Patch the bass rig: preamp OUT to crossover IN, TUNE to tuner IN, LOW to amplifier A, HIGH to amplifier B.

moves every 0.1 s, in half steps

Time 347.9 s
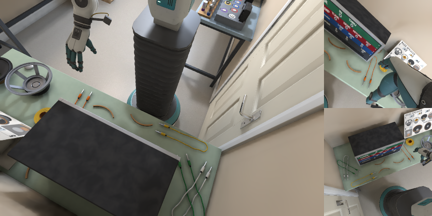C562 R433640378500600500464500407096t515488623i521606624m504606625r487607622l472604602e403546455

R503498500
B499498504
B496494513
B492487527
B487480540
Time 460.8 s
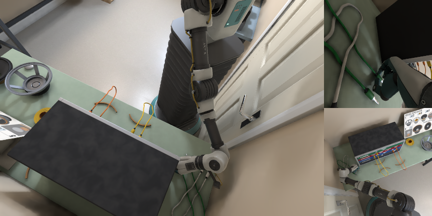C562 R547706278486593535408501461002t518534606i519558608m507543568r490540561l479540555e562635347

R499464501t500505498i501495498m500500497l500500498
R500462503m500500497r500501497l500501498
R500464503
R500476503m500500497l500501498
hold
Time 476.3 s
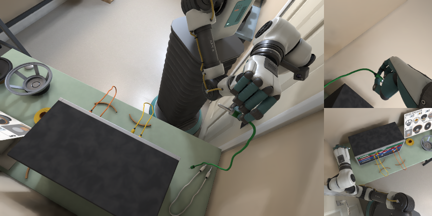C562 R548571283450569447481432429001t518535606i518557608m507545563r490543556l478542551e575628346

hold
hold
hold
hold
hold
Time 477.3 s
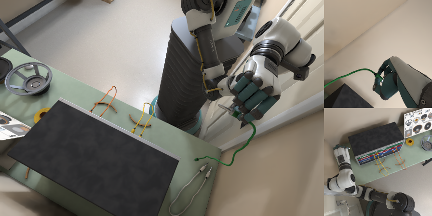C562 R548571283450569447481432429001t518535606i518557608m507545563r490543556l478542551e575628346

hold
hold
Rt502522487i506478480
hold
hold
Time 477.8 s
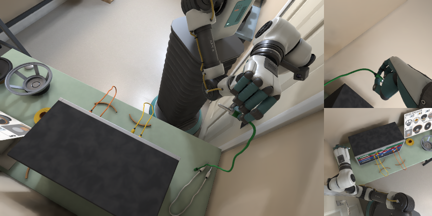C562 R548571283450569447481432429001t518535606i518557608m507545563r490543556l478542551e575628346

hold
hold
hold
hold
hold
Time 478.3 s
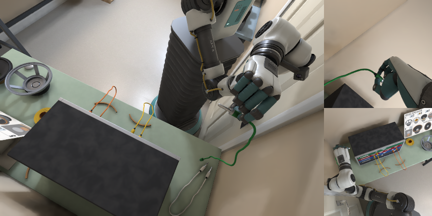C562 R548571283450569447481432429001t518535606i518557608m507545563r490543556l478542551e575628346

hold
hold
hold
hold
hold
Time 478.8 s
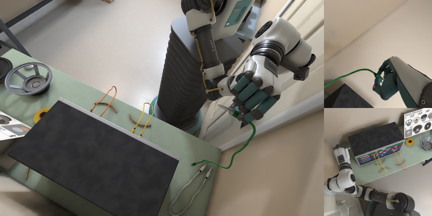C562 R548571283450569447481432429001t518535606i518557608m507545563r490543556l478542551e575628346

hold
hold
hold
hold
hold
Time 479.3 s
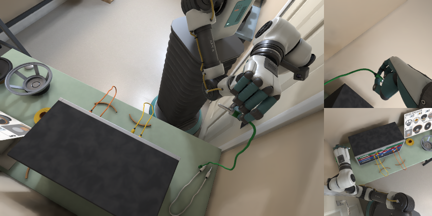C562 R548571283450569447481432429001t518535606i518557608m507545563r490543556l478542551e575628346

hold
hold
hold
hold
hold
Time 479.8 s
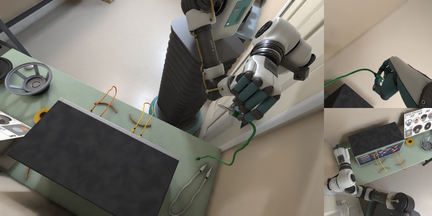C562 R548571283450569447481432429001t518535606i518557608m507545563r490543556l478542551e575628346

hold
hold
hold
hold
hold
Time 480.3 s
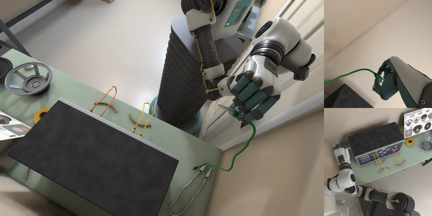C562 R548571283450569447481432429001t518535606i518557608m507545563r490543556l478542551e575628346

hold
hold
hold
hold
hold
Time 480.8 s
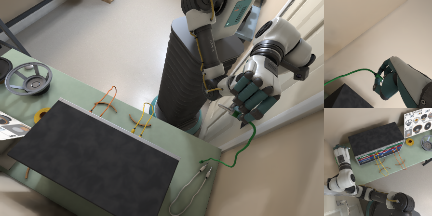C562 R548571283450569447481432429001t518535606i518557608m507545563r490543556l478542551e575628346

hold
hold
hold
hold
hold
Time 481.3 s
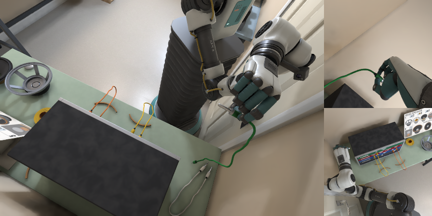C562 R548571283450569447481432429001t518535606i518557608m507545563r490543556l478542551e575628346

hold
hold
Rt502521488i506477480
hold
hold
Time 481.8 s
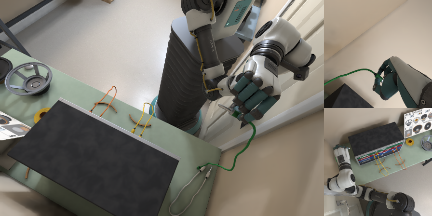C562 R548571283450569447481432429001t518535606i518557608m507545563r490543556l478542551e575628346

hold
hold
hold
hold
hold
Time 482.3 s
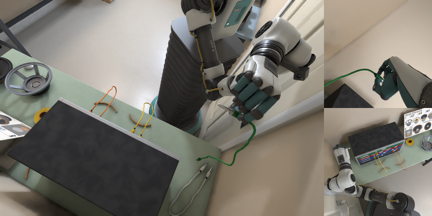C562 R548571283450569447481432429001t518535606i518557608m507545563r490543556l478542551e575628346

hold
hold
hold
hold
hold
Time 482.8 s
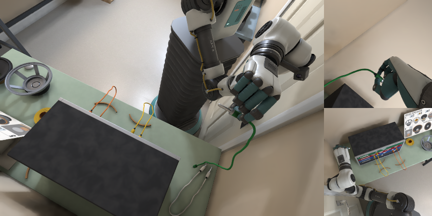C562 R548571283450569447481432429001t518535606i518557608m507545563r490543556l478542551e575628346

hold
hold
hold
hold
hold
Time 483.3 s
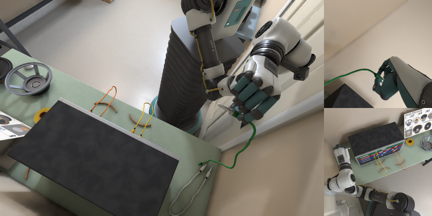C562 R548571283450569447481432429001t518535606i518557608m507545563r490543556l478542551e575628346

hold
hold
hold
hold
hold
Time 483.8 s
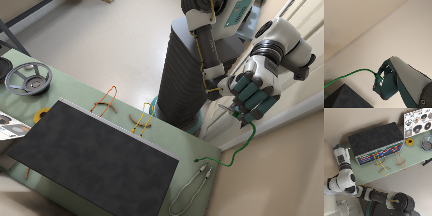C562 R548571283450569447481432429001t518535606i518557608m507545563r490543556l478542551e575628346

hold
hold
hold
hold
hold
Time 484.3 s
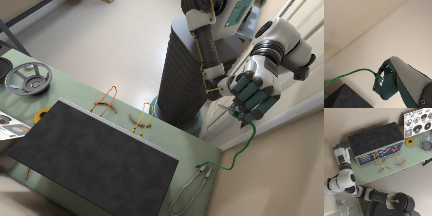C562 R548571283450569447481432429001t518535606i518557608m507545563r490543556l478542551e575628346

hold
hold
hold
R493500504503496506500
R485508505507492513500
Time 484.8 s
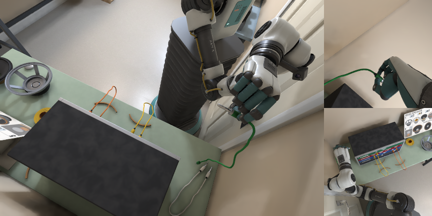C562 R547571283450568447483432428001t518535606i518557608m507545563r490543556l478542551e574629346

R476518505512486522500
R475526506515480528500
R480540509519476529500
R490552513523474525500t501520490i505479481
R506572520525472518500t500515493i504481484m500500499r500501499
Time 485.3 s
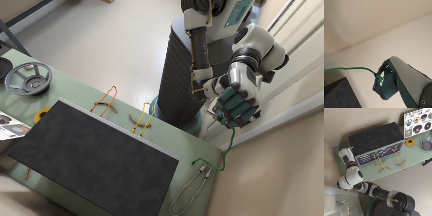C562 R542581284445565448509443418001t518535606i519557608m507545563r490543556l478542551e563636348

R518590525529472511500t500511496i504485487m500501498r500501498l500501499
R526604530531474505500t500508498i503487490m500500499
R529608533533478501500t501510497i503486489r499500500
R529610536532480498500i503487490r500500501l501499501
R528610537532482498500t501512494m500500501
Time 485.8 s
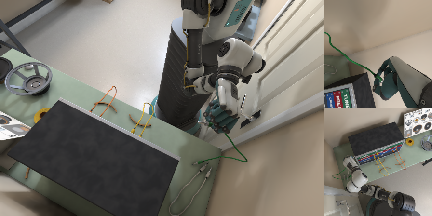C562 R547603290452575454526462411003t517533608i519557607m507545562r490544555l478543550e557647361

R524610539534482499500
R518612539535482503500t500511494i502488491
R512608536537482508500t500513494r500499500
R507606534536482512500t501515492i502486489
R499600527534480516500t502517491i501484488
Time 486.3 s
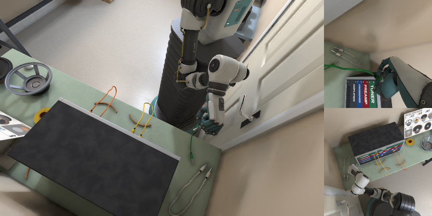C562 R551633300454584472542492409003t516534607i521557607m507546562r490543556l478542551e550655376

R493594521533480518500
R486588517530478520500t502512495i501487491r499501499
R481584515529478522500
R475580512528478523500t502510496i502488492
R471578508528478523500
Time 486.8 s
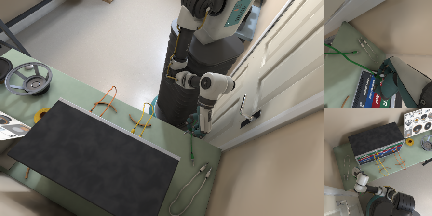C562 R546653304443581483555522420003t518534607i518557607m507546562r489544555l478542551e537658384

R465574508528478523500t501511495
R458574507529478525500i503489492
R452570507528478523500t501512494i503488491
R446568507528478523500t500511495i502489492
R439564509528478523500
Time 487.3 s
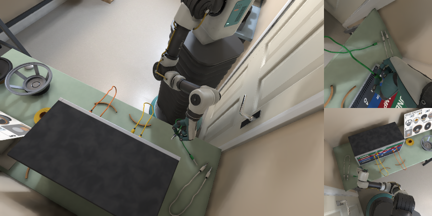C562 R536669305432573489561547436003t518534607i520557607m507546562r489544555l478542551e523656386

R432562507528478523500
R427560508528480523500t502511495i495491493
R421558508530480523500t504511495
R411552509530480523500
R405548510532480522500
